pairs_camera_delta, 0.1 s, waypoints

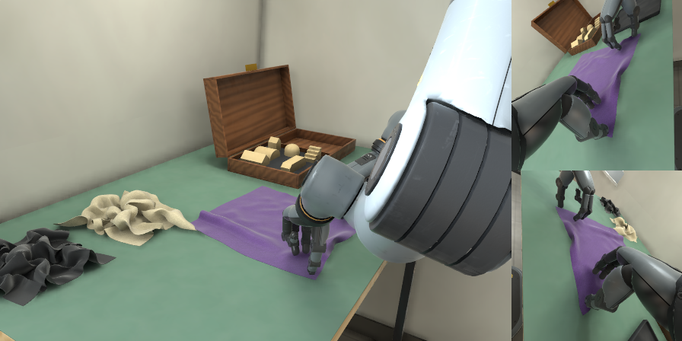R 223 91 999, -8 94 33, -97 0 -24, 44, tips 17 17 123, 26 77 125, 6 77 125, -13 40 67. L 94 157 808, -4 92 39, 22 39 -89, 44, tips 16 -16 123, 26 -77 125, 6 -77 125, -13 -40 67. Base. Camera 1224, 4 -94 -34

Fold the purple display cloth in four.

R: position x=+0 y=+0 z=+1 rotation rx=-0.8 ry=-0.5 rz=+1.3 grip=-1 thumb thumb_x=+0 thumb_y=+0 thumb_z=+0 index index_x=+0 index_y=+0 index_z=+0 middle middle_x=+0 middle_y=+0 middle_z=+0 ring ring_x=+0 ring_y=+0 ring_z=-1 | L: position x=-1 y=+0 z=+0 rotation rx=+1.4 ry=-0.2 rz=+0.8 grip=+1 thumb thumb_x=+0 thumb_y=+0 thumb_z=+0 index index_x=+0 index_y=+0 index_z=+0 middle middle_x=+0 middle_y=+0 middle_z=+0 ring ring_x=+0 ring_y=+0 ring_z=+0 | base forward=+0 left=+0 turn_left=+0.0
